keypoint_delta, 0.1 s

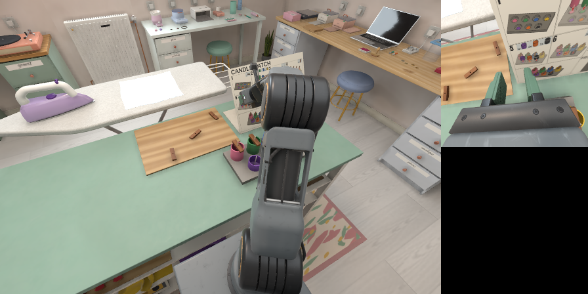R 108 486 707, -29 70 65, 91 -1 41, 35. Base. Head -26 48. Camera 687, 0 74 67, 100 0 0

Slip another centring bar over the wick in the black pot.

R460484535499504493498504496 B500500500
